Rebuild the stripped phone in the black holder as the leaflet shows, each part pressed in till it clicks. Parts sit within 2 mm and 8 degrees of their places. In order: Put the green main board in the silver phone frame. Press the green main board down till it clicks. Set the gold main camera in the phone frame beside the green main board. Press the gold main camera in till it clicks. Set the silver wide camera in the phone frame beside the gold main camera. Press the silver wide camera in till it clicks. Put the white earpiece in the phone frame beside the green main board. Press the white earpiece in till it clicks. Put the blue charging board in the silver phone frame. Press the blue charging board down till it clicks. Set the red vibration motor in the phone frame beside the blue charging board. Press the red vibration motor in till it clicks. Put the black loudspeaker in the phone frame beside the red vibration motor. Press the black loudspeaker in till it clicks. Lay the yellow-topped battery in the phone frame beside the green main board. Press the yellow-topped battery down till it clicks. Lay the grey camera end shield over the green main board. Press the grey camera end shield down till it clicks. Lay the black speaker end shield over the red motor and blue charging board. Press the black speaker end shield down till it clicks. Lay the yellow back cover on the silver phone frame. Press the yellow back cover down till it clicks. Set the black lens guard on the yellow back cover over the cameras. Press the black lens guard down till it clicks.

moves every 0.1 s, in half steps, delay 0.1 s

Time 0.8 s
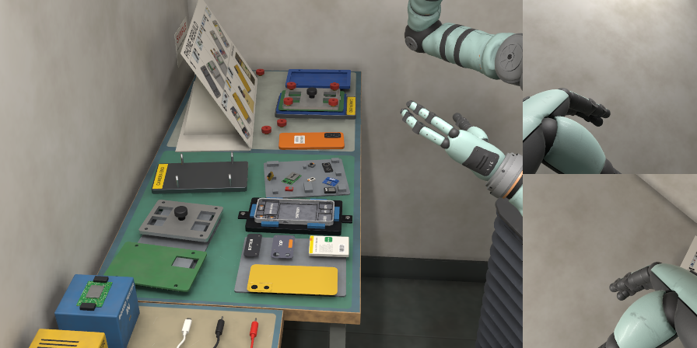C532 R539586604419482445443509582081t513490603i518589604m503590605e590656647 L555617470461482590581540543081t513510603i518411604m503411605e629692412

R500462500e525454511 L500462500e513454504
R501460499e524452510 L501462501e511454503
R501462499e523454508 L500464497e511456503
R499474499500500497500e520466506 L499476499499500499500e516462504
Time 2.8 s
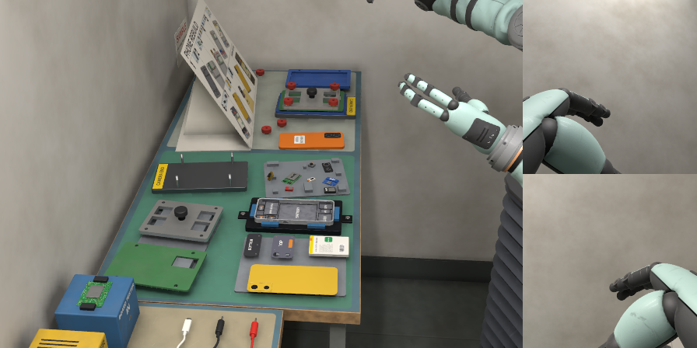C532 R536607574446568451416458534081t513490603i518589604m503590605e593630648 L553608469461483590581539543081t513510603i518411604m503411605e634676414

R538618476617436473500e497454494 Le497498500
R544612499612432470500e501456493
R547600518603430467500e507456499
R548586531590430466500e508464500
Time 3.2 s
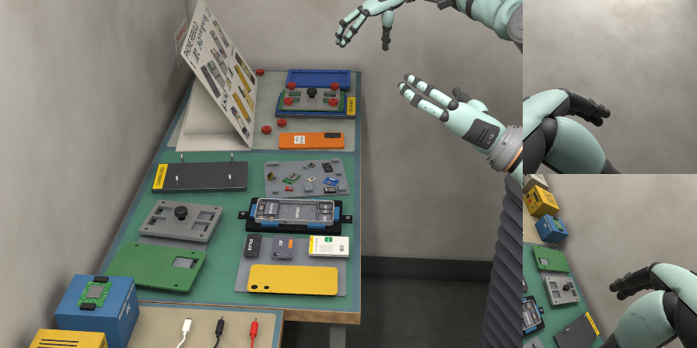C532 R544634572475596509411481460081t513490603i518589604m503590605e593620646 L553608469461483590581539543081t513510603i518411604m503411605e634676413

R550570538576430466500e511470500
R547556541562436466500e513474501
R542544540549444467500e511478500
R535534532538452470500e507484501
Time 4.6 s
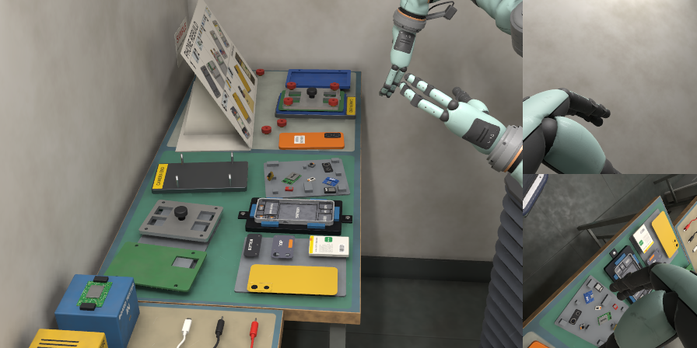C532 R560654587482578560472554421081t513490603i518589604m503590605e599609647 L553608469461483590581539543081t513510603i518411604m503411605e634676414

R503494500
R503496500
hold
hold
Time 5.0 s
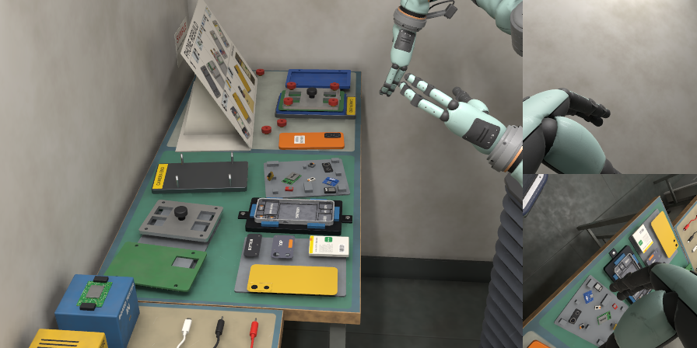C532 R560654587482578560472554421081t513490603i518589604m503590605e599609647 L553608469461483590581539543081t513510603i518411604m503411605e634676414

B503501500
B513503499
B526506497
R492500494501500499500 B539509496
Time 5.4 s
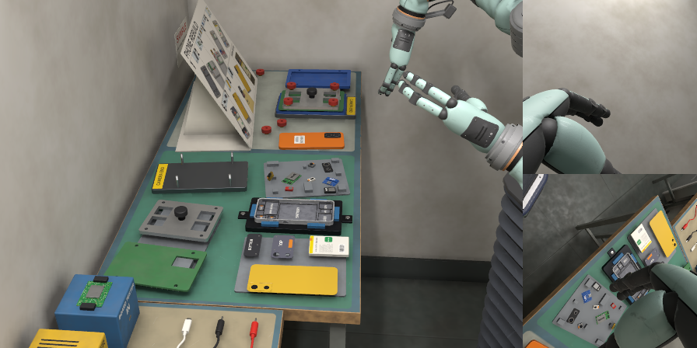C532 R558653586482578560471554421081t513490603i518589604m503590605e597609646 L552607469461483590581540543081t513510603i518411604m503411605e632676412

B549511496
B555512496
B557513495
B557513495
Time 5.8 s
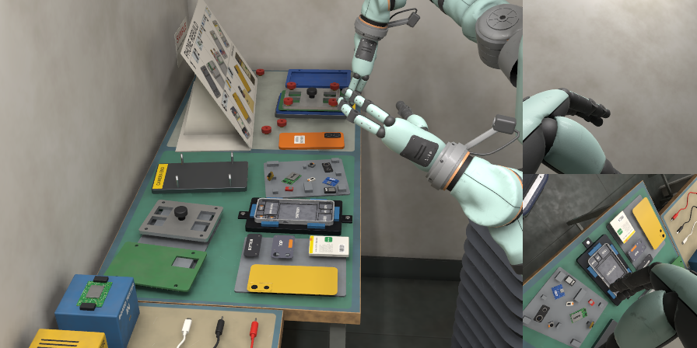C532 R537654577483578561471555422081t513490603i518589604m503590605e579610637 L528608459462483591582539542081t513510603i518411604m503411605e612676404

B552512495
B544510496
B534508497
B521505498
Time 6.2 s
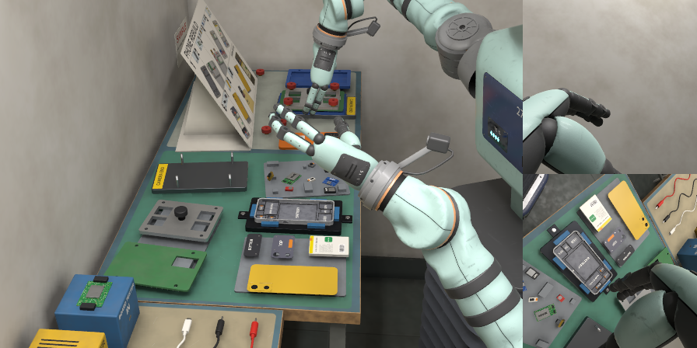C532 R518654568484578561470555422081t513490603i518589604m503590605e560609628 L507608450463483591583539541081t513510603i518411604m503411605e589677394

B508502499
hold
hold
hold
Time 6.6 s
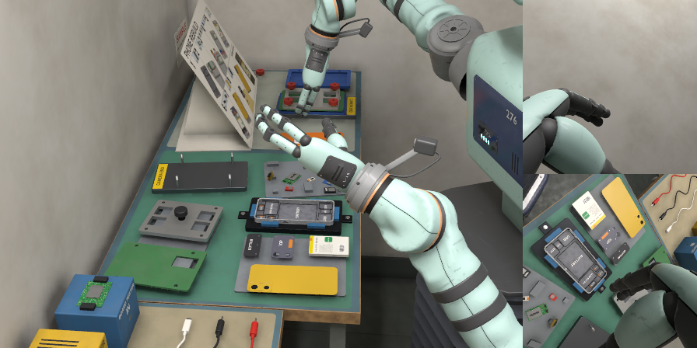C532 R516653567484578561469554422081t513490603i518589604m503590605e556609626 L506607450464482592583539540081t513510603i518411604m503411605e584677391

hold
hold
R500498497
hold
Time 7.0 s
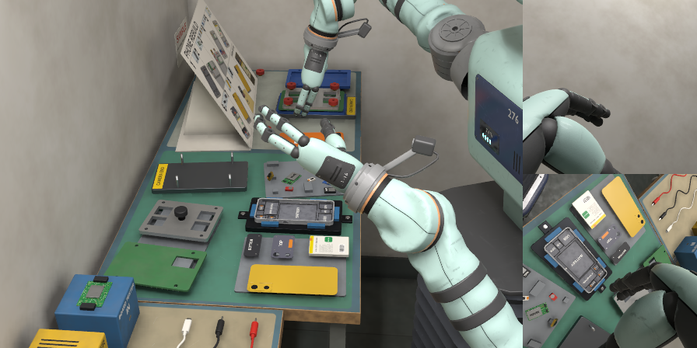C532 R515654567484578561470555422081t513490603i518589604m503590605e555610626 L504608449464483592583539540081t513510603i518411604m503411605e584676391

hold
hold
hold
Ri499500500m500493500
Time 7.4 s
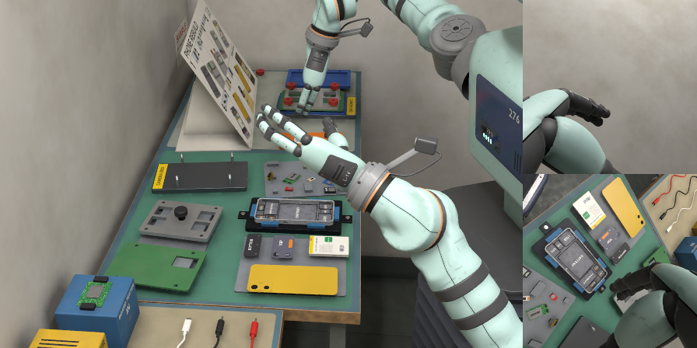C532 R516654567484578561469555422081t513490603i518589604m503590605e556609626 L505607450464483592583539540081t513510603i518411604m503411605e584676391

Ri497500500m500474495
Ri496500500m501456478
Ri496500500m502457461
Rm501475464
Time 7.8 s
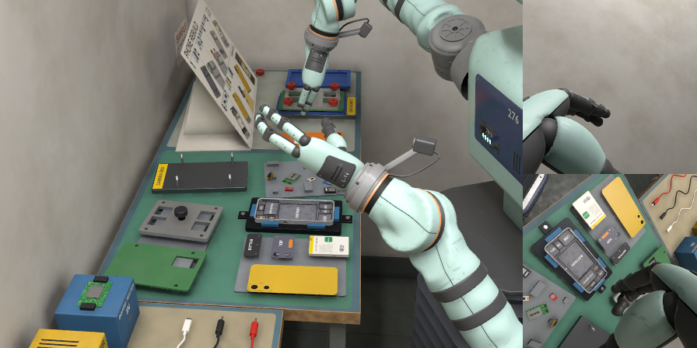C532 R515654567484578561470555422068t513490603i515589604m505552592e556609626 L505608449464483592583539540081t513510603i518411604m503411605e584676391

Rm501492480
Rm500499493
hold
R501500501500498500500t500503501i500497501
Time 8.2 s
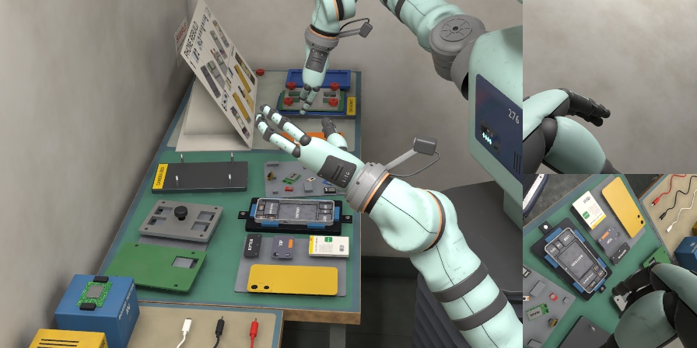C532 R515654567484578561470555422060t513489603i513588604m505537563e556609626 L505608449464483592583539540081t513510603i518411604m503411605e584676391

R501510504499492496500t500508501i500492499
R499524510499482490500t500511497i500488493
R494546520497466480500t500512492i500488489
R490566530493450473500t500511487i500490488
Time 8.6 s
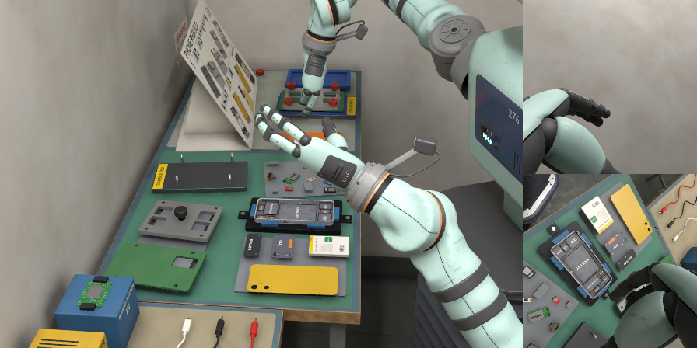C532 R515658569482579558481555419044t513500603i513575601m505537563e557610627 L505607449464483592583539540081t513510603i518411604m503411605e584676391

R489582537489442469500t500510489i500490493
R487588538484438467500t500511493i501490496
R486588540479436468500t501510497i501494499
R486590540473438468500t500503499i500497499m500500499
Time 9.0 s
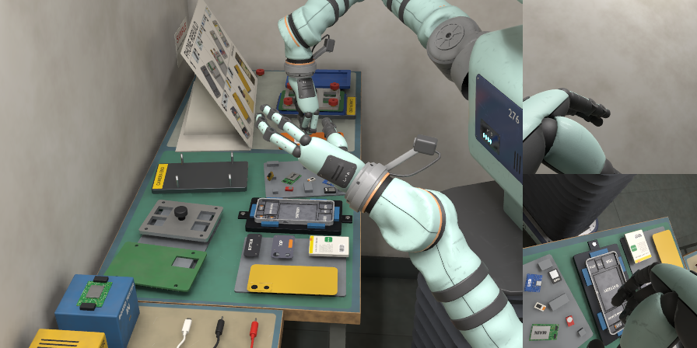C532 R511680577482591538537542417022t513515591i514562591m505537563e558615629 L505608450464483592583539540081t513510603i518411604m503411605e584676391

R484590538470440468500t500504499i501493498m501500498
R484586538467444470500t500501500i500499500m501500500
R487576533469452475500
R490564527475464480500t500502500i500498500m500499500
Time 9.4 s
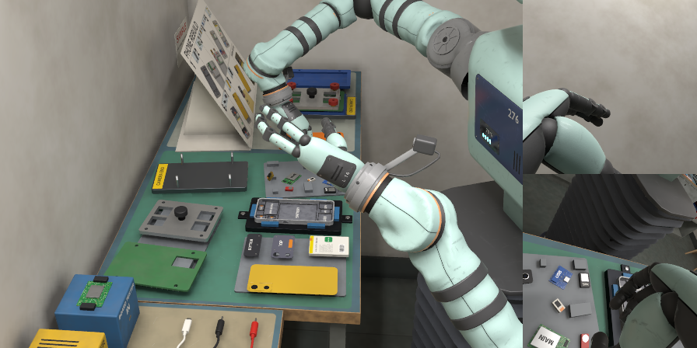C532 R508698584493599512572513432018t513518590i514559591m506537562e552626628 L505608450464483592583539540081t513510603i518411604m503411605e584676391

R493554518483478489500t500501500i500501500
R496550513493488496500
R497540508i500502501
R499526504m500500501
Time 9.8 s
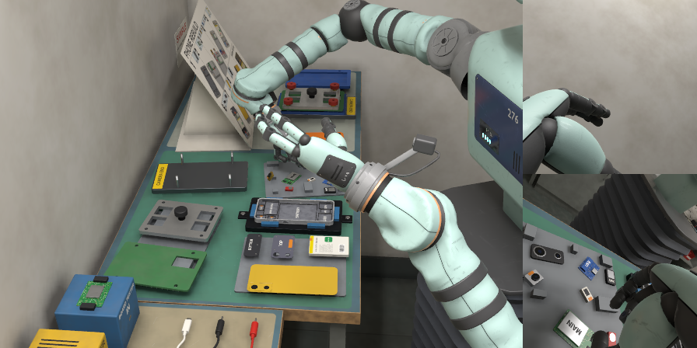C532 R507711588501600499582499442017t513519590i514560591m505536562e547638624 L505607450464483592583539540081t513510603i518411604m503411605e584676391

R500510500
R501500499
hold
hold
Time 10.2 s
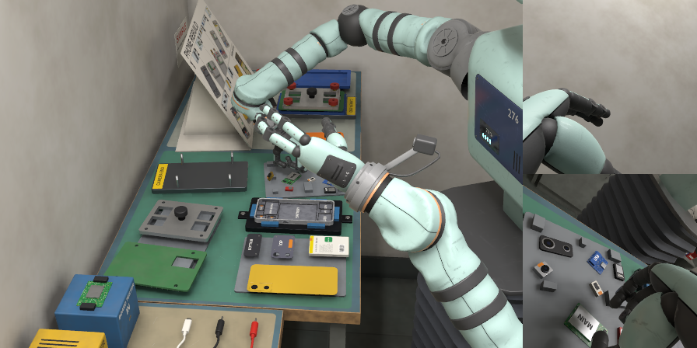C532 R506714588500600500582500442017t513519590i514560592m505536563e547641624 L505607450464483592583539540081t513510603i518411604m503411605e584676391

R504504504
R504512510
R504516510500498500500
R504516507
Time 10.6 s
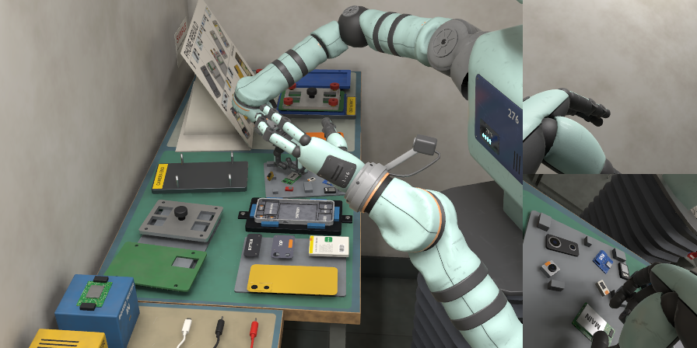C532 R507716589500600500582500442017t514519590i514560592m505536563e547641624 L505608450464483592583539540081t513510603i518411604m503411605e584676391

R503514503
R503512500
hold
hold
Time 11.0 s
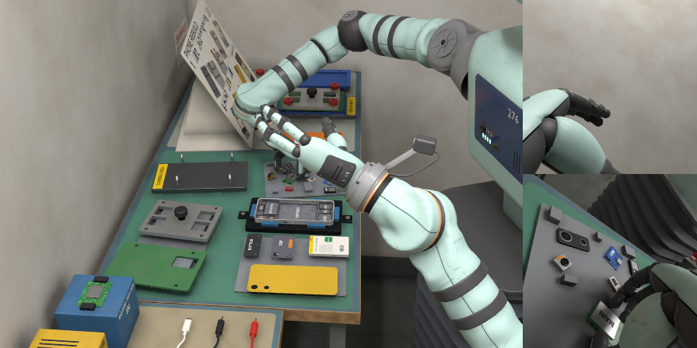C532 R507720590500600500582500443017t514519590i514560592m505536563e547644623 L505608450464483592583539540081t513510603i518411604m503411605e584676391

hold
Rt501505500i500495500
hold
Ri501495500
Ri501495500
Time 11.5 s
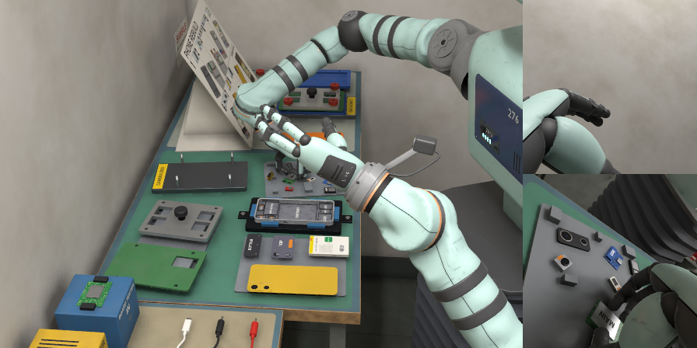C532 R507719590500600500582500443010t514523590i514555592m505536563e547644623 L505608450464483592583539540081t513510603i518411604m503411605e584676391

Rt500501500i500495500
Rt500498500i500499500
Rt500501499i500498498m500500498
Rt500502499i501497498m500500497
R501492499t500503499i501496498
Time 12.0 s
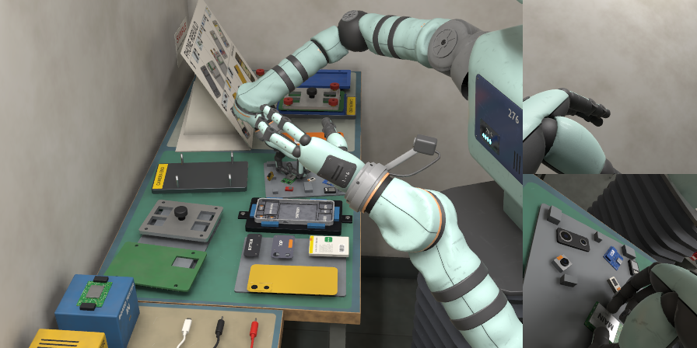C532 R507719590500600500582500443010t514523590i515553591m506536561e547644623 L505608450464483592583539540081t513510603i518411604m503411605e584676391

R501480499t500503499m500500497
R501470496i500495499m500500497
R500468492500496500500
R493476473500488500500i501495498m500500497
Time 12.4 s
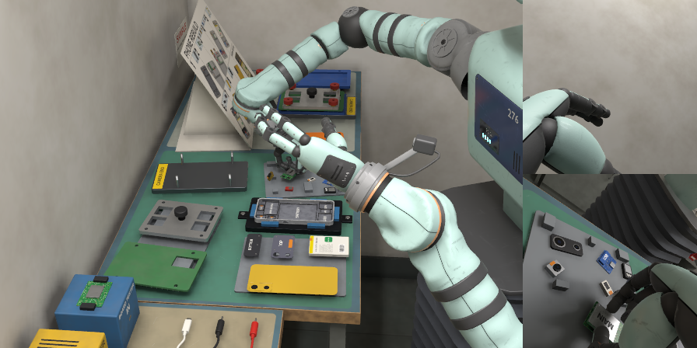C532 R507715589500600500583500444009t514523591i515553592m506536558e547641624 L505607450464483592583539540081t513510603i518411604m503411605e584676391

R483486446500478503500
R476492425500470503500e449518458
R472492415500466503500t500503498m500501498
R470492411501464504500
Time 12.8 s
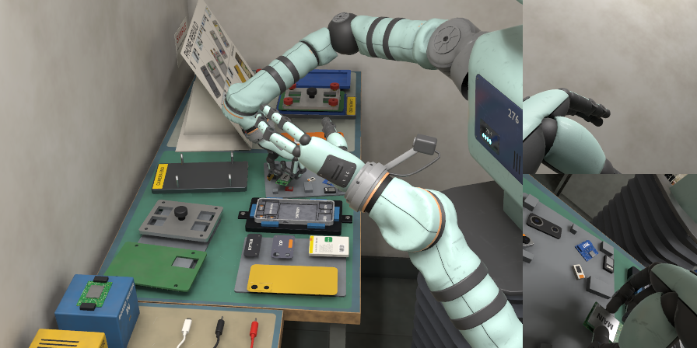C532 R502713577499600500591501460009t514523591i515553592m506536555e540643619 L505608450464483592583539540081t513510603i518411604m503411605e584677391

R470492411501464504500
R477492424501470501500
R486494446501478501500
R491494469500486503500
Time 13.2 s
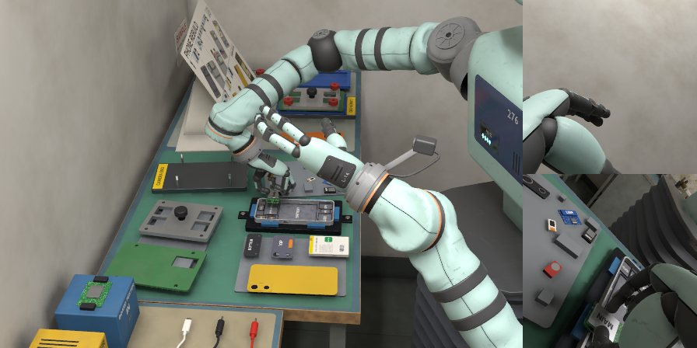C532 R496712559497600501599503483010t515523591i515553592m506537554e528648605 L505608449464483592583539540081t513510603i518411604m503411605e584677391

R497496489
hold
hold
hold
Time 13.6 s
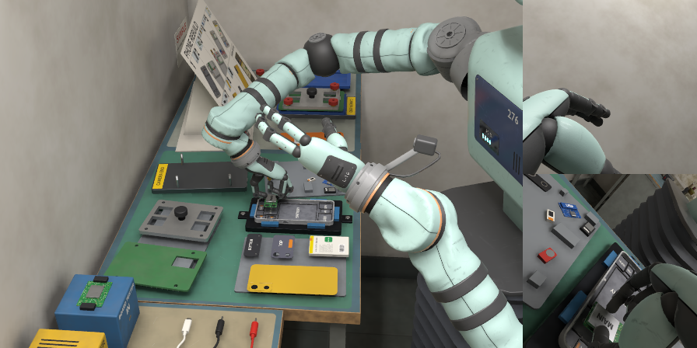C532 R495712557496600500599504488010t515523591i515553592m506537554e526648601 L505607449464483592583539540081t513510603i518411604m503411605e584677391

R503504500506500497500
R501508499513498493500
R501510499514498491500
R501510499511500494500
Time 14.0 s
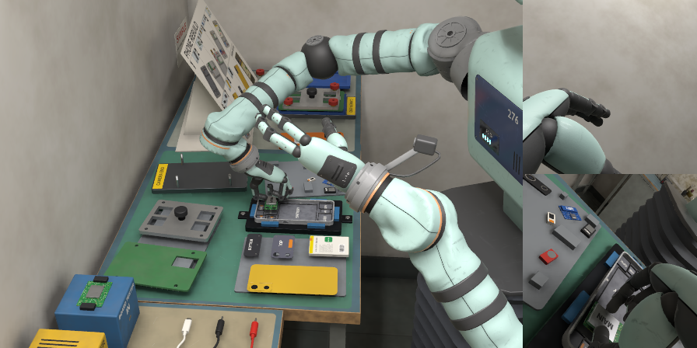C532 R495714557500600506599501488010t515523591i515553592m506537554e524649599 L505608449464483592583539540081t513510603i518411604m503411605e584677391

R503510500508500497500
R503506500
R503502500
hold
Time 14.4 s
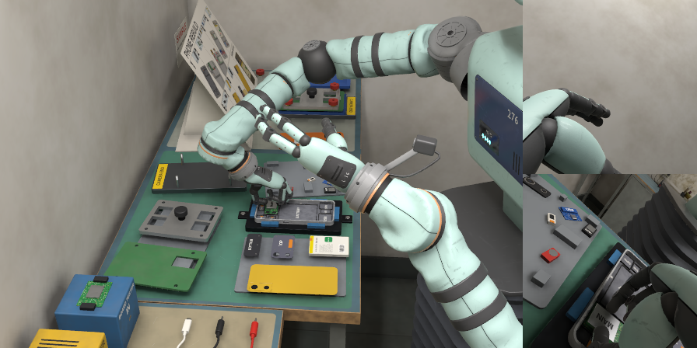C532 R495716557502599511599499489010t515523591i515553592m506537554e523650596 L505608449464483592583539540081t513510603i518411604m503411605e584677391

hold
Rt500502499i500497499
Rt500501500i500499500
Rt500499500i500501500
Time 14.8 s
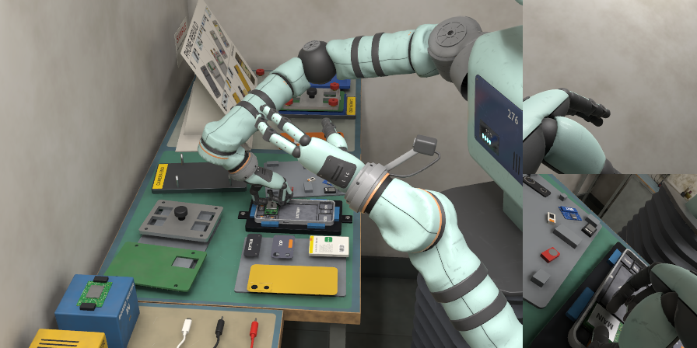C532 R495716557502599511599499489010t515523591i515553592m506537554e523650596 L505608449464483592583539540081t513510603i518411604m503411605e584677391

Rt500498500
Rt500497500i500503500
Rt500499500i500504500m500499503
Rm500499504
